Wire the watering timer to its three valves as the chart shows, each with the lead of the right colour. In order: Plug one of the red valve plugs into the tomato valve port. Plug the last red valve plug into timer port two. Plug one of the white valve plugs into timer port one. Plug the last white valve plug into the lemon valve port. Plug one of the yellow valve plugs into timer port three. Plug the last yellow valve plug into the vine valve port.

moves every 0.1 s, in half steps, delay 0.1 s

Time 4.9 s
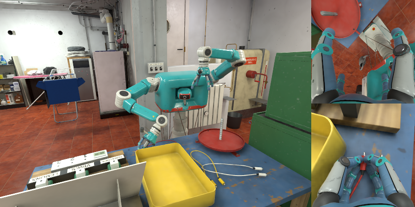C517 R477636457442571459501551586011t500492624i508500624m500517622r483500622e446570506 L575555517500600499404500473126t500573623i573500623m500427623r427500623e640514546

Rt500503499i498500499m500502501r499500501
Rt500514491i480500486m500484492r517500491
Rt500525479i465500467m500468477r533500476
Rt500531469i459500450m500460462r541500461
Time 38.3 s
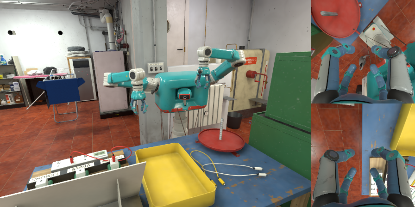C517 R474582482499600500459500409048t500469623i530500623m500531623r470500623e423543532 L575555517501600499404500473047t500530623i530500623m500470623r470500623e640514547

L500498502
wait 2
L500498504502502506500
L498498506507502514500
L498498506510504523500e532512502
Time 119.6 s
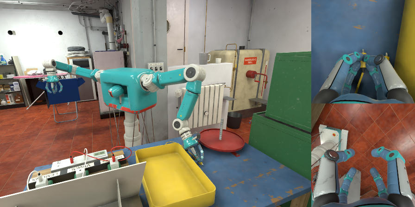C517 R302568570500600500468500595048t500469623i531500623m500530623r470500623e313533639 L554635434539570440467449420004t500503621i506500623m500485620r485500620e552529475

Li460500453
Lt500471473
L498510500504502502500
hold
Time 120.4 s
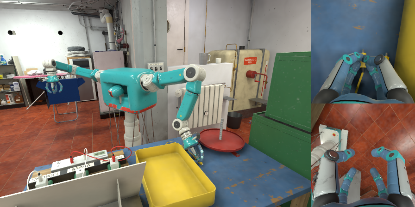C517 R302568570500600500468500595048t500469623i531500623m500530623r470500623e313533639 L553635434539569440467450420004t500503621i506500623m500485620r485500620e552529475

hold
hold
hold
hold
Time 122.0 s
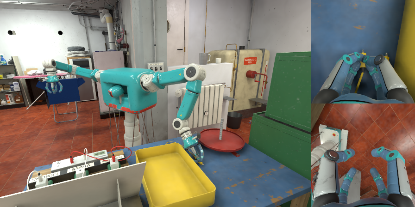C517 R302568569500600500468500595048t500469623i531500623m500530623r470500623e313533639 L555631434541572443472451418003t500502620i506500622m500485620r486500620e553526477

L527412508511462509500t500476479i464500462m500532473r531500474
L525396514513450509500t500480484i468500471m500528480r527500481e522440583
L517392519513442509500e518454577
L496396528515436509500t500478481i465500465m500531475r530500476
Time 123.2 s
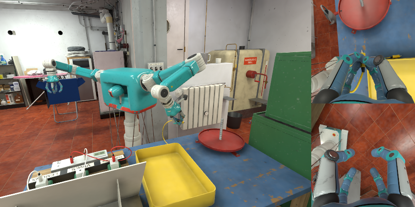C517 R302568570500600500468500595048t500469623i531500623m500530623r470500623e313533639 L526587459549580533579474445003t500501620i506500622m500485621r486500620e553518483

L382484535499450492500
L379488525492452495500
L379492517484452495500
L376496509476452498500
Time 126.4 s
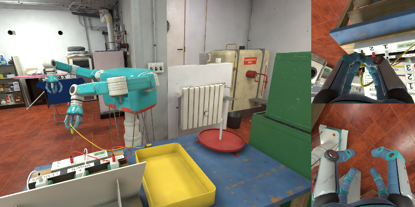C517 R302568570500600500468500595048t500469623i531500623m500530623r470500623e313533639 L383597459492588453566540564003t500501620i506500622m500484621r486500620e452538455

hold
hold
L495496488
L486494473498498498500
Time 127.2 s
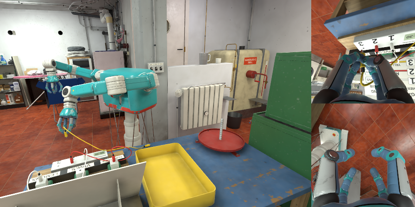C517 R302568570500600500468500595048t500469623i531500623m500530623r470500623e313534639 L379598440503584446565539565003t500501620i506500622m500484621r486500620e448538457

L499536402485490485500t500480483i466500468m500530477r528500478
L504544413485492487500t500477480i464500462m500533472r531500474
L507544435489494491500t500475476i461500456m500536467r534500469
L509540455494496496500t500474474i461500453m500537464r535500466
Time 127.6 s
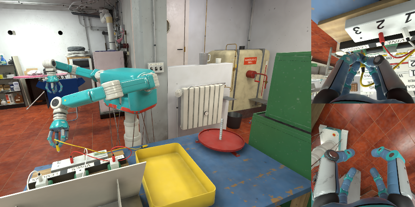C517 R302568570500600500468500595048t500469623i531500623m500530623r470500623e313534639 L380608423514579440565539566003t500501620i506500622m500484621r486500620e443546460

L506534471496498498500t500476477i462500458m500536468r533500470
L507526483t500480483i466500468m500530477r528500478
L504512494t500481485i468500470m500528479r526500480
hold
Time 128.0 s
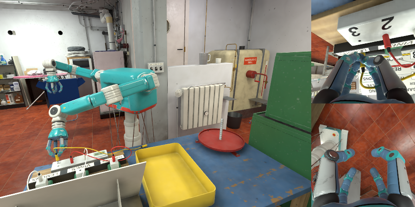C517 R302568570500600500468500595048t500469623i531500623m500530623r470500623e313534639 L381612419515578439565539565003t500501620i506500622m500484621r486500620e442551461

hold
hold
hold
hold
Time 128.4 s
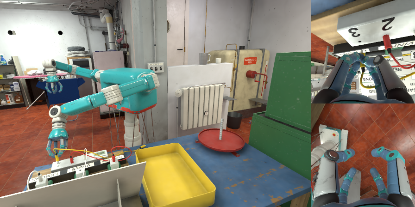C517 R302568570500600500468500595048t500469623i531500623m500530623r470500623e313534639 L381613419515578439565539565003t500501620i506500623m500484621r486500620e442551461

hold
hold
L498508502502502500500
L496520502502506500500
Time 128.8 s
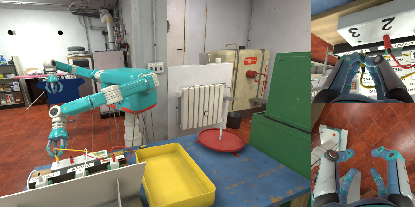C517 R302568570500600500468500595048t500469623i531500623m500530623r470500623e313534639 L380614419514578440565538565003t500501620i506500623m500484621r486500620e442551461

L496520502
L498512502502502500500e490502507
L500510502e492500507
L502508502500500500500e496508502
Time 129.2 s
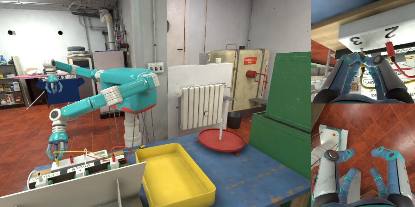C517 R302568570500600500468500595048t500469623i531500623m500530623r470500623e313533639 L380617419513579440567538564003t500501620i506500623m500484621r486500620e441552463

L502512502
L500514502502500500500t500480483i466500468m500530477r528500478
L500518502504500500500t500478480i463500462m500534472r531500474
L502522500t500475476i461500456m500536467r534500469
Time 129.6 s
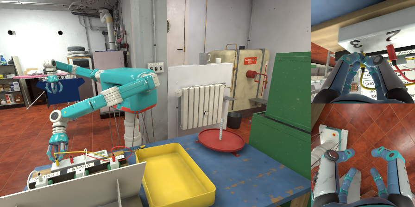C517 R302568570500600500468500595048t500469623i531500623m500530623r470500623e313533639 L380619419514579440566538565003t500500620i506500622m500484621r486500620e440554463

L502524500506500502500t500474474i461500453m500538464r535500466
L502526500t500474475m500538465
L500520500
L500518500t500475475
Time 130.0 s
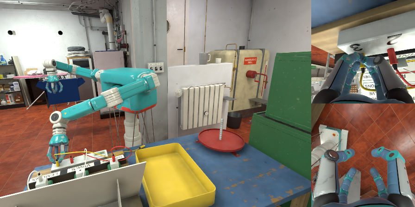C517 R302568570500600500468500595048t500469623i531500623m500530623r470500623e313533639 L380621419513580441566537565003t500500619i506500622m500484621r486500620e440555463

L500512502502502500500
L500504502500502498500i461500454
hold
hold
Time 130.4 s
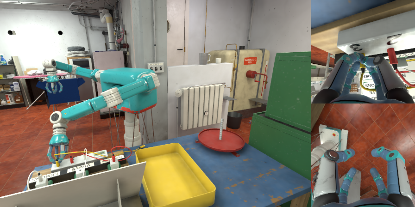C517 R302568570500600500468500595048t500469623i531500623m500530623r470500623e313533639 L380621419514579440567537564003t500500619i506500622m500484621r487500620e440555463

hold
hold
L500498502
L500494502
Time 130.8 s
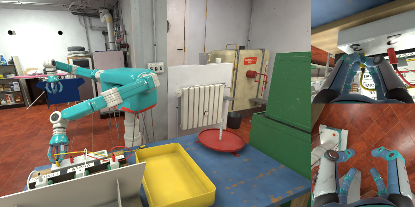C517 R302568570500600500468500595048t500469623i531500623m500530623r470500623e313533639 L380620419514579441567537565003t500500619i506500622m500484621r487500620e440555463

L500492502
Lt500476478i462500458m500536468r533500470
Lt500476477i462500457m500537467r534500469
Lt500475475i461500453m500538464r535500466
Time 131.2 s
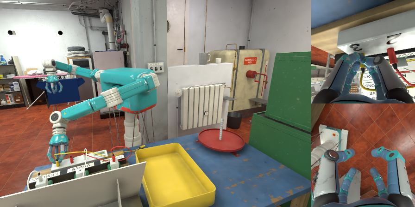C517 R302568569500600500468500595048t500469623i531500623m500530623r470500623e313533639 L380620419514580441567537565002t500500619i506500622m500484621r487500620e441555463

Lt500475476i461500455m500538465r534500467
L502496500t500485485i470500470m500530476r527500478
L504498500t500506499i494500492m500511494r508500495
Lt500522503i515500500m500494501r492500502
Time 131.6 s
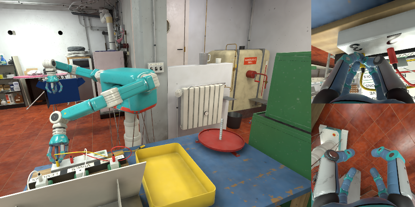C517 R302568570500600500468500595048t500469623i531500623m500530623r470500623e313533639 L380620419513579441567537565003t500501618i507500621m500484621r487500620e441555463

Lt500523505i517500502m500491502r489500503
L504498500m500491503r488500504
L502496502m500493502r491500502
L500494504i505500501m500498501r497500501
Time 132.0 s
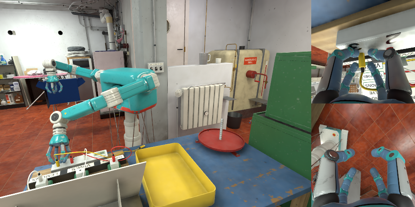C517 R302568570500600500468500595048t500469623i531500623m500530623r470500623e313533639 L380620419514579441567537565035t500523623i521500623m500475623r474500624e441555463

L500492504i504500501m500501500r501500500
Li504500501
L500496502i501500500
hold
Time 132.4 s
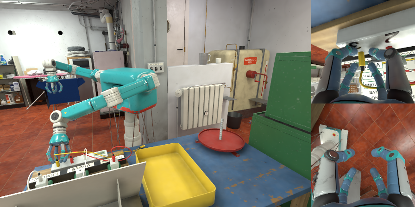C517 R302568570500600500468500595048t500469623i531500623m500530623r470500623e313533639 L380619419514579441567537565034t500524623i525500623m500476623r476500624e441554462

hold
L499484512t500504500i503500500m500496500r496500500
L498468522t500507500i506500500m500494500r493500500
L495448536t500506500i506500500m500494500
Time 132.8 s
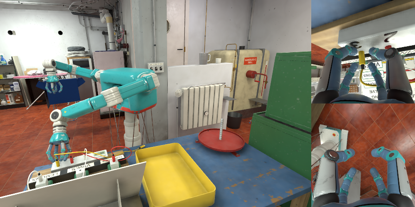C517 R302568570500600500468500595048t500469623i531500623m500530623r470500623e313533639 L380616422513579441567537564040t500527623i526500623m500473623r473500624e441552462

L492434549e498456498
L488420557e492444505
L493416563502500498500
L517422567509506489500
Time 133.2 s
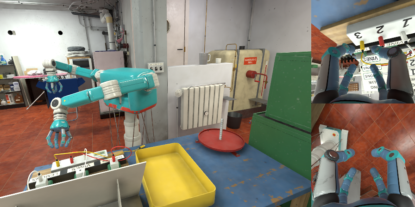C517 R302568570500600500468500595048t500469623i531500623m500530623r470500623e313533639 L377601434513580441567536565047t500531623i530500623m500470623r469500624e441541462

L549438569519510483500
L579460560530516476500
L598480551538520471500
L608496544540522471500e569482461
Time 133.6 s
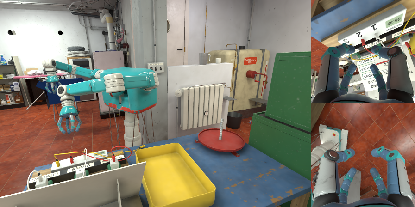C517 R302568570500600500468500595048t500469623i531500623m500530623r470500623e313533639 L393592448521587456578511561047t500531623i530500623m500470623r469500624e451534455

L609506540542524471500e572474467
L611510538544524473500e574488469
L611514536544524477500e578508468
L611520534545524479500e576518472
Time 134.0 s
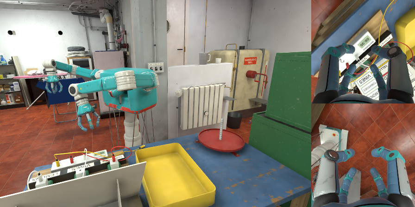C517 R302568570500600500468500595048t500469623i531500623m500530623r470500623e313533639 L419595458534593483588475540047t500531623i530500623m500470623r469500624e468532448

L609522534547524479500e578522476
L609526532547522481500e583526480
L610528530547522485500e583526486
L608532530547522487500e585526490
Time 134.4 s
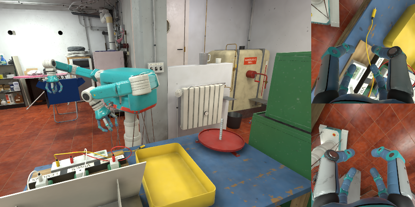C517 R302568570500600500468500595048t500469623i531500623m500530623r470500623e313533639 L444601465545589508588455512047t500531623i530500623m500470623r469500624e486537444

Re500500500 L606534530547522489500e580528496
L604540528547520491500e574528501
L600546527545518491500
L586548522540516495500
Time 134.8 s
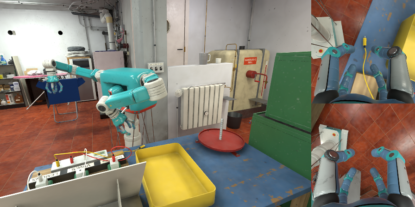C517 R302568570500600500468500595048t500469623i531500623m500530623r470500623e313533639 L466611472553579530585450482047t500531623i530500623m500470623r469500624e503543444

L572550519532512496500
L545544513520508497500
L522534504510504499500
L508518501
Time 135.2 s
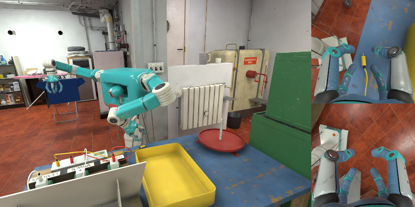C517 R302568570500600500468500595048t500469623i531500623m500530623r470500623e313533639 L474620474556574538583452471047t500531623i530500623m500470623r469500624e509549445

hold
hold
hold
hold
L500510500502498500500t500495500i496500500m500505500r505500500
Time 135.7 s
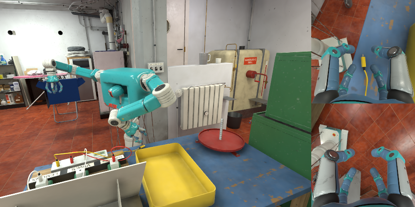C517 R302568570500600500468500595048t500469623i531500623m500530623r470500623e313533639 L475621474556574538583452471047t500530623i530500623m500470623r469500624e509549445

L500524500502494498500t500495499i493500498m500508498r508500498
L502542498502490496500t500483493i476500490m500524489r525500489
L500552498504488496500t500496499i494500499m500506498r506500498
L500548500504490498500t500488495i484500493m500516493r517500493
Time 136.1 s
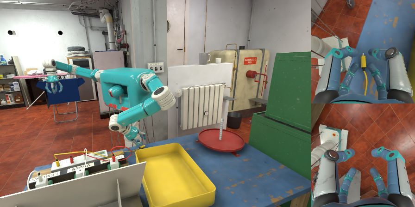C517 R302568570500600500468500595048t500469623i531500623m500530623r470500623e313533639 L475629474555571543583451475019t500518620i515500618m500485618r485500618e508555446

L502540500502494498500t500507504i510500505m500489505r489500505
L502530500
L500522502m500488505
L500512502t500503501m500494502
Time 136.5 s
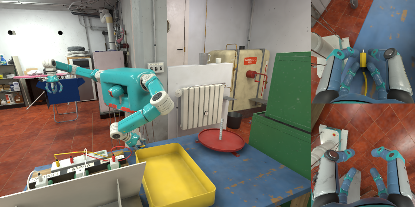C517 R302568570500600500468500595048t500469623i531500623m500530623r470500623e313533639 L475636474555570545583450476030t500524623i523500623m500481621r481500621e506559446

Lm500493503r492500503
Lm500491504r491500504
Lm500490504r489500504
Lt500495500i495500500m500496504r496500504
Lm500499503r499500503
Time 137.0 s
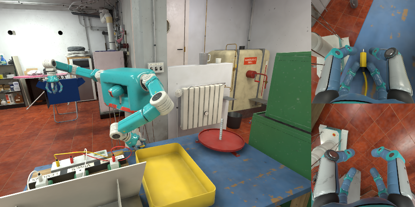C517 R302568570500600500468500595048t500469623i531500623m500530623r470500623e313533639 L474636474555571545583450477027t500523623i523500623m500482621r482500621e506559446

Lt500495500i494500500m500500502r500500502
Lt500495500i494500500m500495502r495500502
Lt500495500i494500500
Lt500495500i494500500
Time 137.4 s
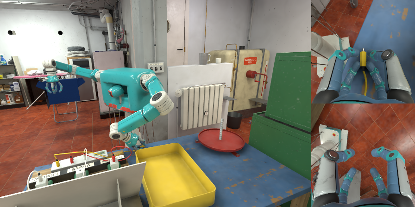C517 R302568570500600500468500595048t500469623i531500623m500530623r470500623e313533639 L474636474555571545583450477020t500516623i516500624m500483621r483500621e506559446

Lt500495500i494500500
Lt500495500i494500500
Lt500495500i494500500
Lt500495500i494500499
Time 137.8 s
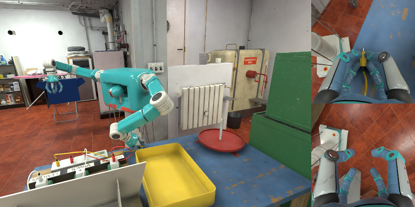C517 R302568570500600500468500595048t500469623i531500623m500530623r470500623e313533639 L474636474555571545583450477014t500511623i511500624m500483621r483500621e506559446

Lt500495500i494500499
Lt500495500i494500500
Li498500500
Lt500486491i480500486m500515493r515500493
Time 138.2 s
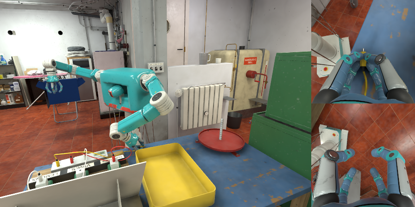C517 R302568570500600500468500595048t500469623i531500623m500530623r470500623e313533639 L474636474555571545583450477011t500507624i508500625m500483621r483500621e506559446

Lt500475479i465500466m500531478r531500478
Lt500468468i459500449m500540463r540500463
Lt500470471i459500451m500537465
Li460500452m500537465r538500464
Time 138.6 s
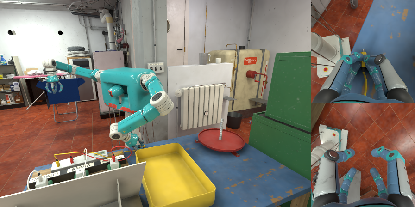C517 R302568570500600500468500595048t500469623i531500623m500530623r470500623e313533639 L474636474555570545583449476004t500503621i506500623m500486621r485500621e506560446

hold
Lt500473474
hold
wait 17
L502490500
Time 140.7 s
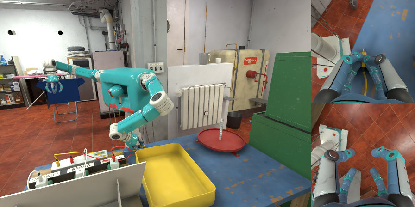C517 R302568570500600500468500595048t500469623i531500623m500530623r470500623e313533639 L474636474555570545583449476004t500503620i506500623m500486621r486500621e506560446

L502470498
L498438494498500504500i461500453
L491410487498502506500t500477480i464500462m500533472r533500472
L484392477501504510500t500481485i468500471m500528479r528500479e520434501
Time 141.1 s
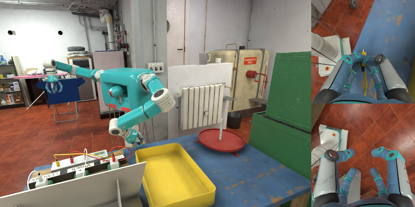C517 R302568570500600500468500595048t500469623i531500623m500530623r470500623e313533639 L473624472554572544584452476003t500502620i505500622m500485621r486500621e509552446

L478386470503504516500e518430503
L471388462504506522500
L467392456502508528500t500478482i465500465m500532475r532500475
L460396447502512534500t500479482i465500466m500531475r531500475
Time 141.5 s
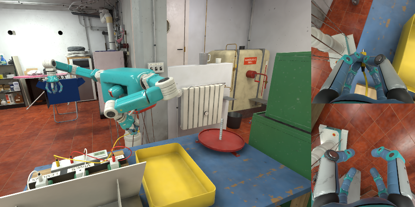C517 R302568570500600500468500595048t500469623i531500623m500530623r470500623e313533639 L467600464543579543590467472004t500503620i506500622m500485621r486500621e514538447

L455404439503514538500t500481485i468500470m500528479r528500479
L449414434501516544500
L445422430500518548500
L442432426496520552500e492484501
